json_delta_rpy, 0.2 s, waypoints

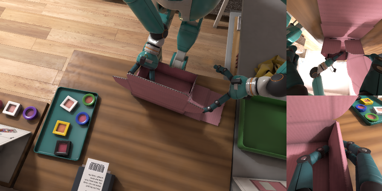R 496 37 25, 80 0 -60, 3 -100 3, 26, tips 0 -22 145, 12 21 147, -12 21 146. L 404 305 82, 7 -73 -68, 100 10 0, 126, tips 0 95 131, 12 -94 134, -12 -95 133. Base. Camera 822 241 817, -34 -19 -92, -46 89 -1

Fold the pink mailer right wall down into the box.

{"right": {"position": {"x": 0.9, "y": -0.4, "z": -1.0}, "rotation": {"roll": -0.1, "pitch": 0.2, "yaw": -0.1}, "grip": 0.21, "thumb": {"thumb_x": 0.0, "thumb_y": 1.0, "thumb_z": 0.5}, "index": {"index_x": 0.0, "index_y": -0.2, "index_z": 0.0}, "middle": {"middle_x": 0.0, "middle_y": -0.1, "middle_z": -0.7}}, "left": {"position": {"x": 0.6, "y": 0.0, "z": -0.4}, "rotation": {"roll": 0.0, "pitch": 0.3, "yaw": -0.2}, "thumb": {"thumb_x": 0.0, "thumb_y": -0.3, "thumb_z": 0.2}, "index": {"index_x": 0.0, "index_y": -0.9, "index_z": -1.2}, "middle": {"middle_x": 0.0, "middle_y": 0.6, "middle_z": 0.4}}, "base": {"forward": -0.1, "left": 0.3, "turn_left": 0.0}}
